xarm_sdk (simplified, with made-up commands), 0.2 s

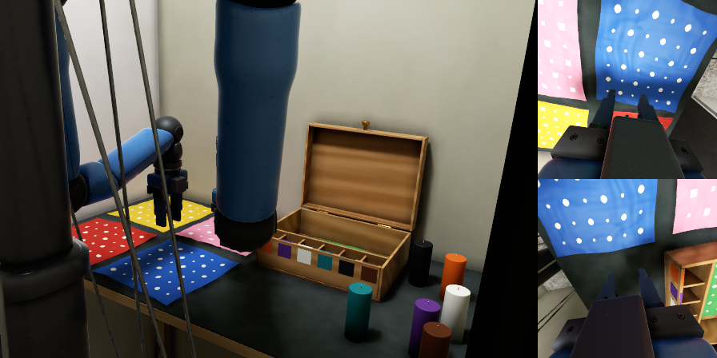R 399 33 107, 0 -1 -100, 100 -3 0, 39. L 405 234 107, -1 0 -100, -100 4 1, 41. Base. Camera -409 -519 527, 84 48 -27, 51 -86 4
right.set_servo_cartesian([399.0, 33.3, 107.0, 179.7, 0.5, 88.3])
right.set_gripper_position(356)
left.set_servo_cartesian([405.1, 234.0, 107.0, 179.7, -0.2, -92.4])
left.set_gripper_position(374)
base.move(0.0, 0.0, 0.0)

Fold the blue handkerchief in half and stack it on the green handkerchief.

right.set_servo_cartesian([371.0, 66.0, 90.3, 179.9, 0.0, 87.2])
left.set_servo_cartesian([380.8, 267.4, 89.5, 179.8, 0.2, -92.8])
left.set_gripper_position(388)
base.move(0.1, 0.0, 0.0)
